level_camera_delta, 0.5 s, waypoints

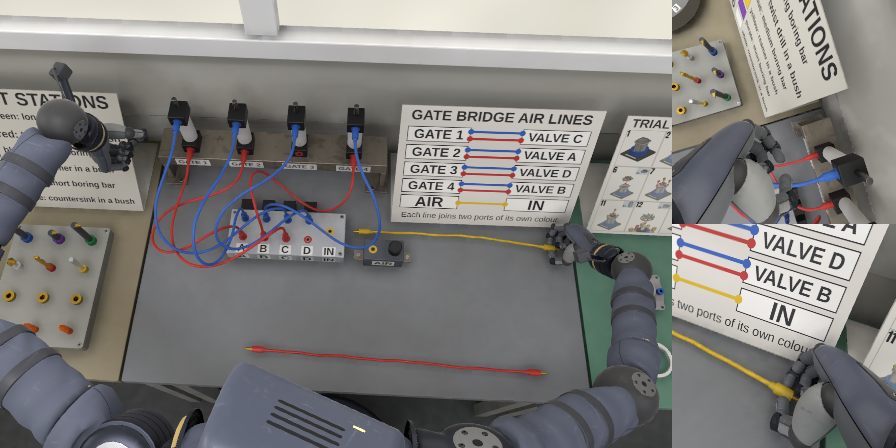R 498 1194 452, -41 91 1, 4 0 100, 3, tips 18 34 106, 18 60 108, 7 43 74, -10 40 66, -21 39 60. L -385 914 575, 65 65 39, 70 -71 2, 6, tips 17 -32 107, 18 -63 108, 6 -43 74, -10 -40 66, -21 -39 60. Base. Camera 1191, 0 92 40, 100 0 0

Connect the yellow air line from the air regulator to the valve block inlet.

R500486498500500500497t501511494i502488494m500500495r500500495l501501495 L501500500500500500499t500500500i500500500m500500500l500500500 B500500500
